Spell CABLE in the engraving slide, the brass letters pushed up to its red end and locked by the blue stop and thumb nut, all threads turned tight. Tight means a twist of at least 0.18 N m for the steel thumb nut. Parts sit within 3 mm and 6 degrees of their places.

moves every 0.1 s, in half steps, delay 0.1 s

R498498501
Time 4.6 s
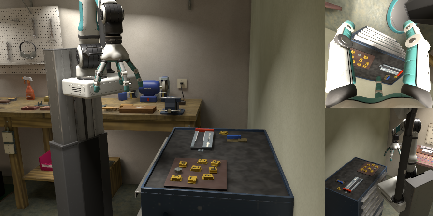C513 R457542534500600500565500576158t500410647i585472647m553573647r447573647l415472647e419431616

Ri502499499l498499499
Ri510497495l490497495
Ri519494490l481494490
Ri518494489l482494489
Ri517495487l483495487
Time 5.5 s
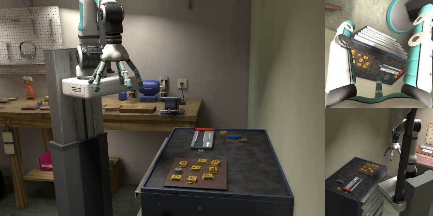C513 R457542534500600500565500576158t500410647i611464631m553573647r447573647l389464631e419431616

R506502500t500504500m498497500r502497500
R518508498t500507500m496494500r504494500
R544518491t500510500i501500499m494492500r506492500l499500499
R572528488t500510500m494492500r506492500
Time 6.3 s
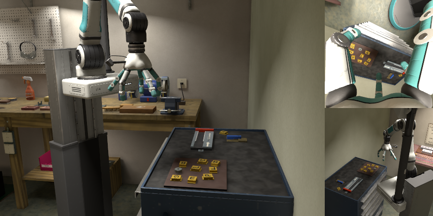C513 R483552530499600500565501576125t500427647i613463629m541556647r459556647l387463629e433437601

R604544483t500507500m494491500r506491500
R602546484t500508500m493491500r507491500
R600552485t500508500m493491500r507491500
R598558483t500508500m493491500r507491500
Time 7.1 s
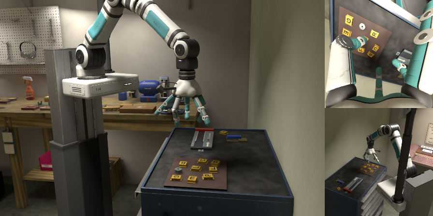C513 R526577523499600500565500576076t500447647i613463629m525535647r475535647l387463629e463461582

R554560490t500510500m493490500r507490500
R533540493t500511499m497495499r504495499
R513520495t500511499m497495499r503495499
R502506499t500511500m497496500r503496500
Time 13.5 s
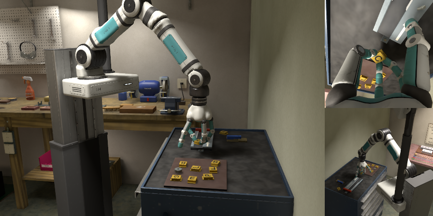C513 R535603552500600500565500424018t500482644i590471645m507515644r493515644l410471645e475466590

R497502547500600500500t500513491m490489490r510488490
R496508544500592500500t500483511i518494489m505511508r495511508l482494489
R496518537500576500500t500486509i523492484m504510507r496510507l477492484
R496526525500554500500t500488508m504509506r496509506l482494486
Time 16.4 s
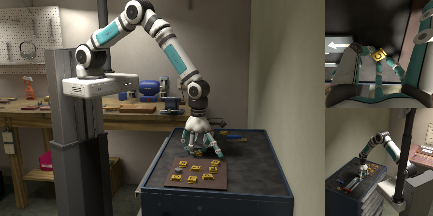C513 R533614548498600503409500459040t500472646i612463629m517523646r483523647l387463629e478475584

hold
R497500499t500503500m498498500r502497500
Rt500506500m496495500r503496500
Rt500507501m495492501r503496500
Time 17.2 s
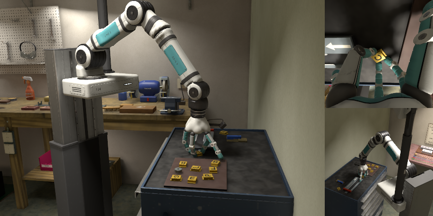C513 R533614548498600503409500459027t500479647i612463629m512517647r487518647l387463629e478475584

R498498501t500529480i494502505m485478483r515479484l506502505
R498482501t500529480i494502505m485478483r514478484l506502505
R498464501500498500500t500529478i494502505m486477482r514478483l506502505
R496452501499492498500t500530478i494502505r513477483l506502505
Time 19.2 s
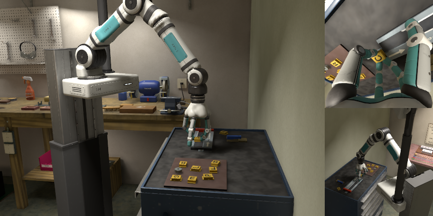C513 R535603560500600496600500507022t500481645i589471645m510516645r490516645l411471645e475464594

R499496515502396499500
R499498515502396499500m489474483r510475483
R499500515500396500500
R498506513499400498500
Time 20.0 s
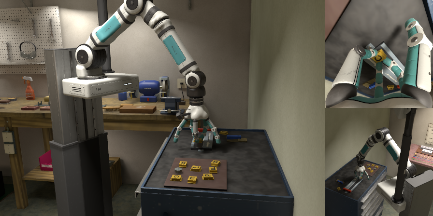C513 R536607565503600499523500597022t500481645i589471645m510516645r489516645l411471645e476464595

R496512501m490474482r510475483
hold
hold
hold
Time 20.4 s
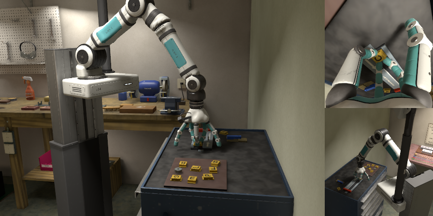C513 R536610566503600499519500598022t500481645i589471645m510516645r489516645l411471645e477466595

hold
R497500497
R499504496m491474482r509475483
R497506497
R497506499
hold
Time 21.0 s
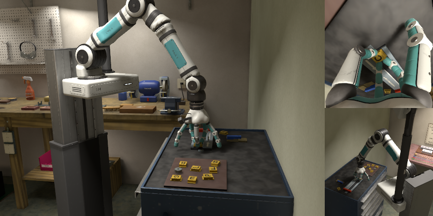C513 R536611565503600499519500598022t500481645i589471645m510516645r489516645l411471645e478468594

R496500501
Rt500530478m492474483r508476484
hold
Rt500524485m491482489r507481489
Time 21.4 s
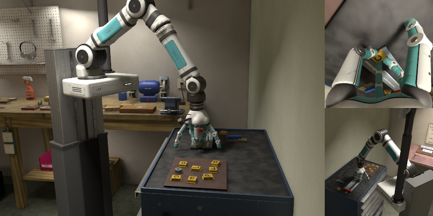C513 R536611565503600499519500598022t500480645i589471645m510515645r489516645l411471645e478468594

Rt500509496m498493497r502493497
R496498501t500499500m501500500r500501500
Rm501500500
Rt500500499m501500499r500500499
R498498501t500500499m501500499r499500499
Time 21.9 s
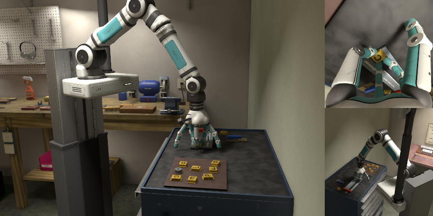C513 R536611565503600499519500598026t500478646i589471645m511517646r488517646l411471645e478468594

R499496503t500498499i502499499m502502500r498502500l498499499
R499492504501500504500t500496500i509497495m505505501r496505501l491497495
R499488509502498506500t500495500i516495491l487496493
R501492523t500497501i516495490l483495490
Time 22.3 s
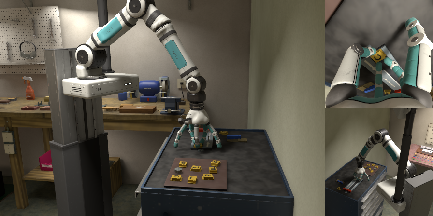C513 R536611566501600500519500598034t500474646i594469642m514520646r486520646l406469642e478468595

R504496537501500502500i513496491l486496491
R504498543i508497493l490497492
R504498543i505498495
R505498539l497499497
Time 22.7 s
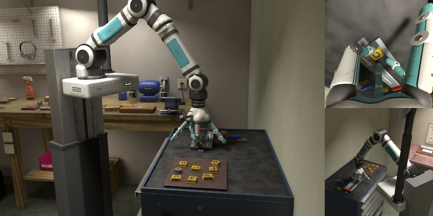C513 R537610574500600500519500598039t500472647i610464632m516522646r484522646l390465632e480467599

R504498530i502499498l497499497
R501498516i502499498
R498498505l496499496
Ri504499496
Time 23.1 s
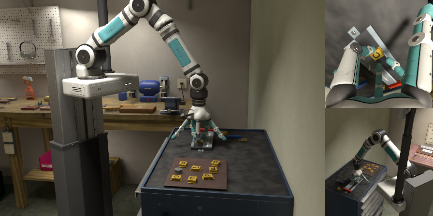C513 R538610579500600500519500598039t500472647i608465633m516522646r484522646l390464632e480466601

hold
R498494501i503499498
R498480501
R501466504500502500500i504499496
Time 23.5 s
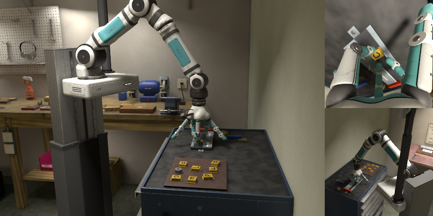C513 R538609579500600500519500598039t500472647i609464632m516522646r484522646l389464631e480465602

R512462515499508498500
R526468533499514498500
R549480557499524498500
R569492578499536496500
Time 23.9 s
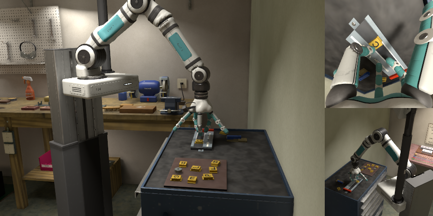C513 R545602586501600499529500596039t500472647i612464629m516522646r484522646l389464631e480463606

R582498590499542496500
R583498594499542496500
R580498591498542494500
R574500585498540494500
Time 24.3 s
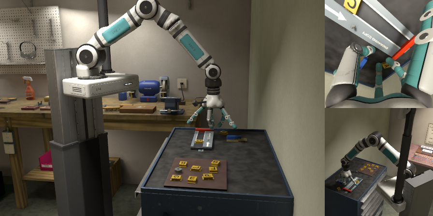C513 R560602603502600497554501584039t500472647i613464629m516522646r484522646l389464631e485468614

R556514565499530496500
R538528544499520498500
R518536521
R504534507501504497500
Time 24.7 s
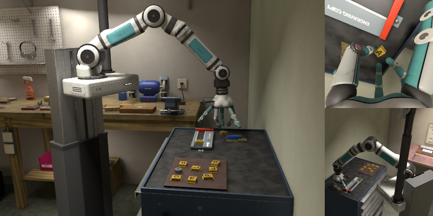C513 R572608616503600495570501572039t500472647i613464629m516522646r484522646l389464631e493478623

R498520501
R496506499
hold
hold
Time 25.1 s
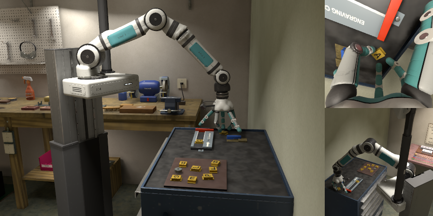C513 R572611616504600496570500571039t500472647i613464629m516522646r484522646l389464631e493480623

hold
R499508498t500503500m499498500r501498500l498499498
R499518498t500505500m497495500r503495500
R497516499t500505500m498497500r505493500
R496506499t500505500m497497500r502497500
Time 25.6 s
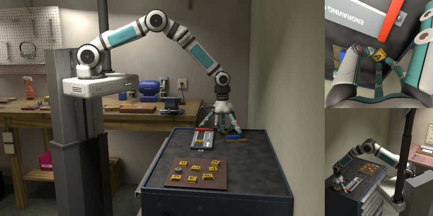C513 R573614616504600496570500571031t500477647i613464629m514519646r487518646l388464631e494482622

R496500501t500505500m497497500r503496500
Rt500500499m497497500r500501500
Rt500506497m498496498r503496498
R497496499t500519489i496501504m492488492r509487491l502500501
R497482499t500529481i494502505m486480485r515479484l505501504
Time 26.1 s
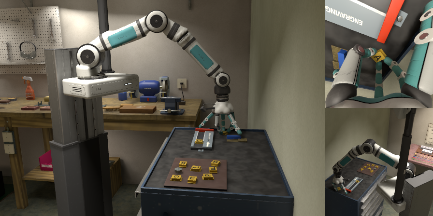C513 R573614616504600496570500571027t500478646i613464629m512518647r488517646l388464630e494482622

R497464499500502500500t500531478i494502505m484477482r516476482l507502506
R494450496500506500500t500530478i494502505m486477482r514476482l505502504
R490446489500516500500i494502505m487477483l503501503
R478458474500538500500i494502504r512476483l503501502
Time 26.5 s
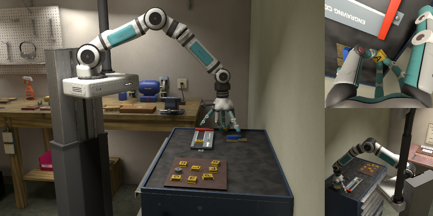C513 R572608615504600496571500570022t500481645i606466635m510517645r491516645l397466637e493478622

R466476457500560500500i494502504
R456490439500584500500i494502504
R448496429498600501500i493502504m488477483
R444496422498608501500i493502504l498500499
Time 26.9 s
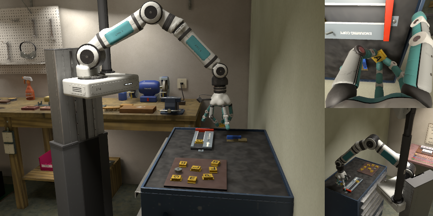C513 R566602607502600495594500535022t500481645i599468640m510516645r491516645l402468641e489472619

R441496421500610500500
R441496421500610500500i496501502r511475482
R442498423500610500500
R444498422498612501500
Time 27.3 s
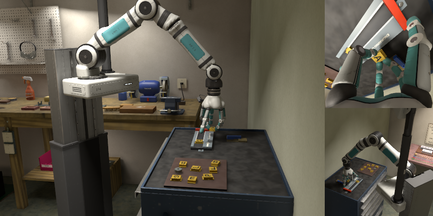C513 R553602588497600495585500448022t500481645i592470644m510516645r490516645l401468641e484468608

R442498423499612503500i498501501m489476484r511475483
R444498424500608500500
R446500428500602500500
R455508442498584501500
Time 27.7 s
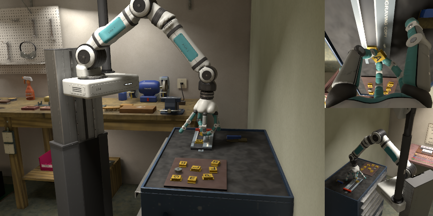C513 R541602572494600499521500402022t500481645i590471645m510516645r490516645l401468640e479466598

R466520457498560501500
R481528475500534500500
R490530489500516500500
R495518498m490476483r510474482
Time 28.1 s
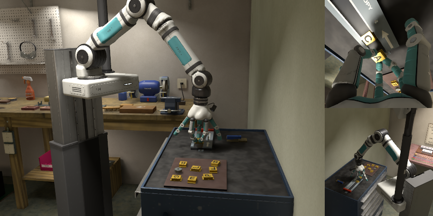C513 R536607564494600501482500402022t500481645i590471645m510516645r490516645l401468640e479469594

hold
hold
hold
hold
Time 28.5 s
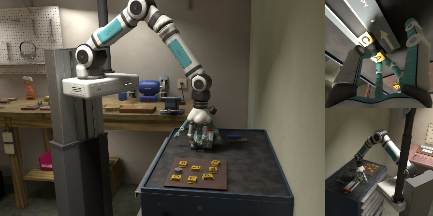C513 R535609564494600501481500402022t500481645i589471645m510516645r490515645l401468640e479470594

R500504500500498500500m491476484r510474483
R500508500500494500500
R498510501
R496508499
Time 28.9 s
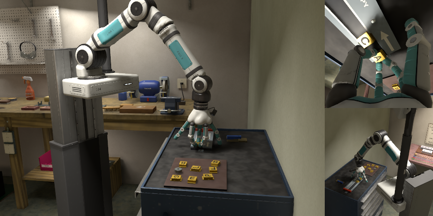C513 R536611564493600501484500401022t500481645i589471645m510516645r490515645l401468640e480471593

R496504499
hold
Rm492476484r509474482
hold
Rt500524485m494481489r510482488
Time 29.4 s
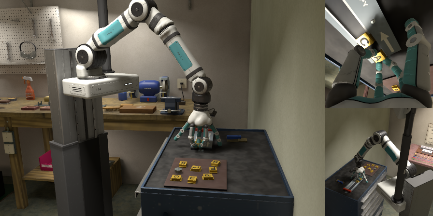C513 R536612564494600501484500401022t500481645i589471645m510516645r490515645l401468640e480471593

R496500501t500509496m498493497r502493497
R497500503t500499500m499500500r499500500
Rm499500500r499500500
Rm500500499
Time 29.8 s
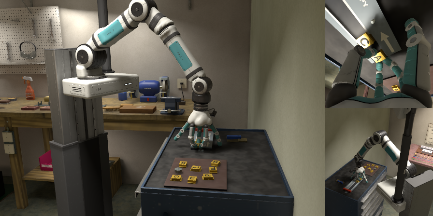C513 R536611564494600501484500401025t500479646i589471645m511518646r490517646l401468640e480471593

R496498501t500500499m501500499r499500499
R497496503499500498500t500497499m502502499r498502499
R498492505499502492500t500494500i508497496m504504500r495505500l496498497
R496488508498506488500t500494501i513496492m505505501r494505501l494498496
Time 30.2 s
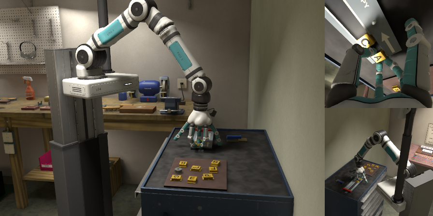C513 R536611565496600501483500401032t500475645i591470644m513520645r487519645l400468640e480470594

R498490518i514495491m503503501r496503501
R502496531499502496500t500499501i513496491m502501501l496499496
R508498542i511497492l491497492
R507498544i507498494r500501501l490497492
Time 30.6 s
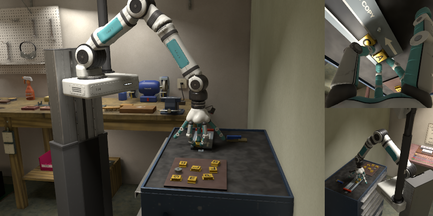C513 R537610570500600500481500402040t500472647i609465633m516523646r484522646l396467637e479467597

R505498540i504499496l491497492
R503498533
R500498519
Ri502499498
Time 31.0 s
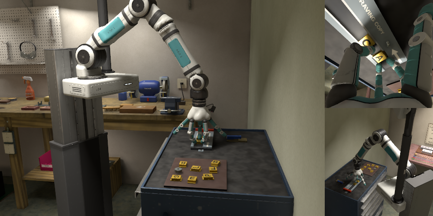C513 R538610577500600499481499402040t500472647i609465633m517523646r484523647l388464630e480467601

hold
hold
R497482499i504499496
R499466496502498499500
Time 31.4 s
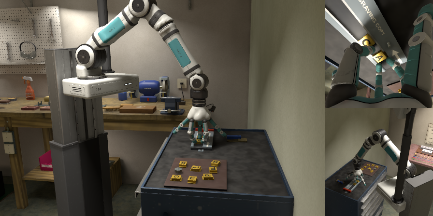C513 R538609577500600500481500402040t500472647i609465633m517523646r484523647l387464629e480466601

R500460483502490499500
R500466464500478500500
R507478434500462500500
R511490409500446500500
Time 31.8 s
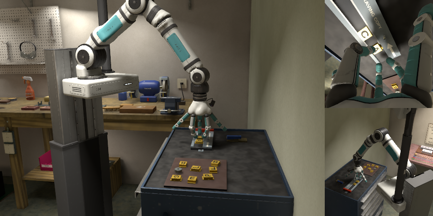C513 R539603572500600500493500400040t500472647i609465633m517523646r484523647l387464629e477463600

R513498390500434500500
R514500381499428498500
R515498377499426498500
R515498378500426500500
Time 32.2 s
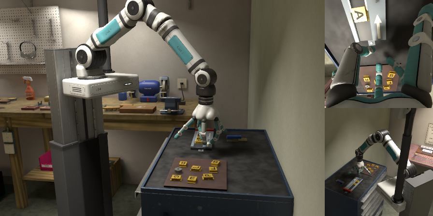C513 R543602545500600500546500411040t500472647i609465633m517523646r484523647l387464629e478473586

R514498381500428500500
R515500389499432498500
R510508412499444498500
R506518437497460499500
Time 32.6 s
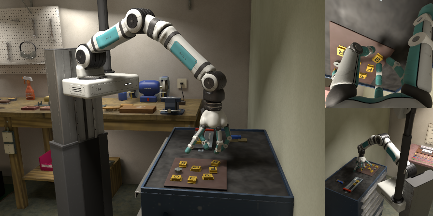C513 R546603522500600501582501443040t500472647i609465633m517523646r484523647l387464629e478487576

R502526463497478499500
R501528485497490499500
R499518496
R498506501500500500500
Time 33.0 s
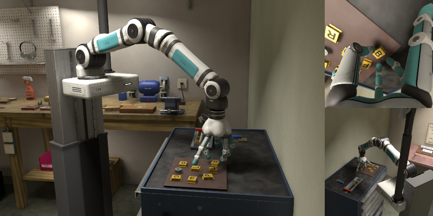C513 R547609517500600500588500453040t500472647i609465633m517523646r484523647l387464629e479494573

hold
R496498501
hold
hold
R498510501t500504500i504498496m498498500r502497500
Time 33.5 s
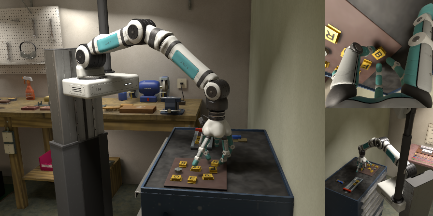C513 R547609517500600500588500452040t500472647i609465633m517523646r484523647l387464629e479494573

R498520501t500505500m496495500r503495500
R498518501t500505500m495493500
R498506501t500505500i503499497m497496500r503495500
R496500501t500505500m497496500r503496500
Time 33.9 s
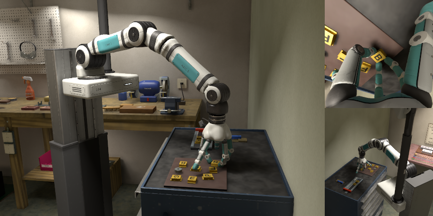C513 R547612517500600500588500452029t500478647i610464631m513518647r487518647l387464629e480496572

Rt500507496i502500498m497496497r504495497l501500501
Rt500518488i499500500m490486490r510486490l505501504
R496498501t500527480i496501503m485479483r515479483l506502505
R498484501t500528480i495502504m486479484r514479484l506502505
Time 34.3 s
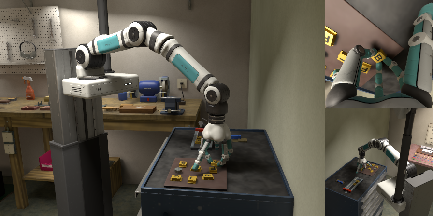C513 R547612517500600500588500452023t500481645i606465635m510516645r490517645l391465633e480496572

R498468501t500528480i496501503m487477484r514478484l506502505
R496456506500506500500i498501502m487477483r513477483l506502505
R491454518500514500500l506502504
R487464536500528500500t500528479i500500499m487477483l506502504
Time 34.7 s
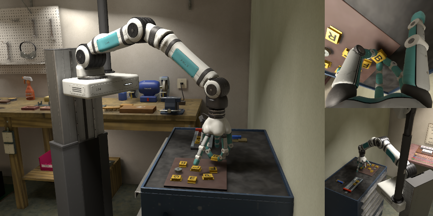C513 R547605519500600500586500448022t500481645i600467640m510516645r490517645l398467638e479489574

R482480559500544500500i499500500m488476483l506502504
R477492582500562500500i498501501l507502504
R472496598500576500500t500528480i494502504r512477483l506502504
R470496610500584500500
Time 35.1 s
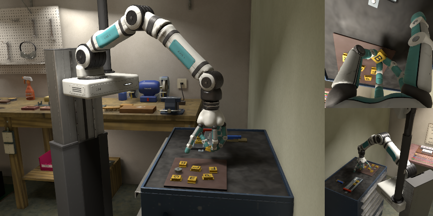C513 R543603535500600500556500417022t500481645i598468641m510516645r490517645l406469643e477477582

R471496612500588500500l503501502
R472498603500582500500i499500501l501500500
R474502591503572501500
R479512569503556501500i501499499m489475483r511476484
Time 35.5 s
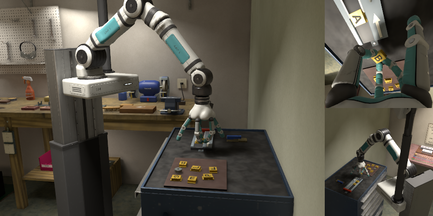C513 R538603555500600499507499400022t500481645i595469643m510516645r490517645l408470644e476468590

R485522548502540499500i504499498l502501501
R489528525500522500500
R495528510500508500500i501500499l503501501
R498516501
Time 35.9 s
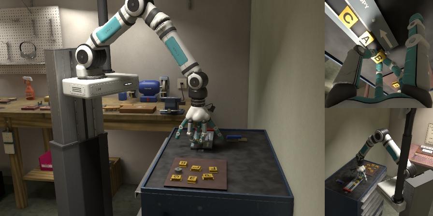C513 R536609564500600500481500402022t500481645i597468642m510516645r490516645l410471645e478467594

hold
R496498499i498501501m489475483r511476483
Ri497501502
hold
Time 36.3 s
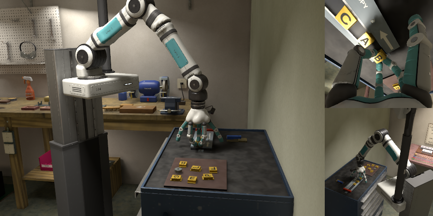C513 R536609564500600500481500402022t500481645i595469642m510516645r490516645l411471645e478468594

hold
R498502501500502500500
R496506501m490475483r510475484
R496510501
